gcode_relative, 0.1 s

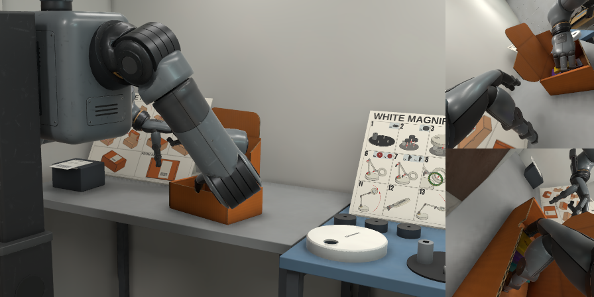R 530 -19 18, 29 -3 -96, 13 99 1, 96, tips 17 -13 122, 29 104 124, 6 107 124, -13 40 67. L 619 199 112, 19 -36 -92, -46 79 -40, 96, tips 17 13 122, 29 -106 123, 6 -107 125, -13 -40 67. Base. Camera -764 -1061 494, 77 61 -19, 62 -79 1

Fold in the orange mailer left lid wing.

T1 G91 G1 X-0.3 Y0.2 Z-4.7
T2 G91 G1 X-0.5 Y-4.8 Z-0.2
